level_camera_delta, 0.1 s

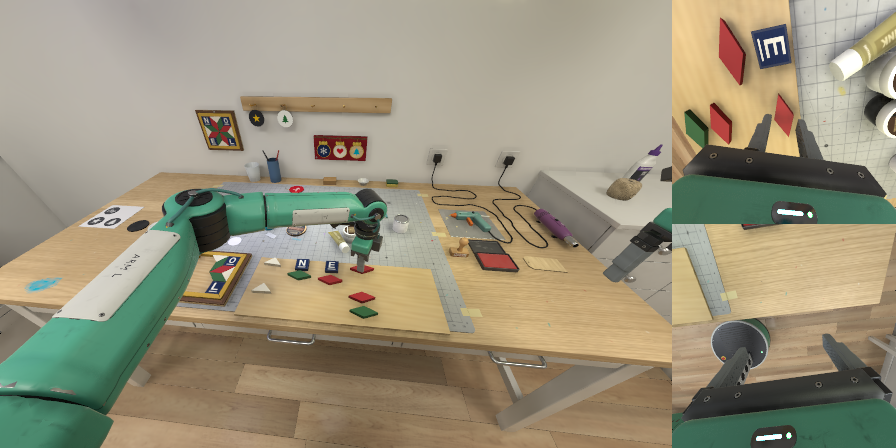R 534 300 249, 0 100 0, 100 0 -3, 110. L 82 518 475, 0 100 0, 41 0 91, 37. Base. Camera 562, 0 61 79, 100 0 0

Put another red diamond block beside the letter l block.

R500500500 L500502500500500500500 B500500500
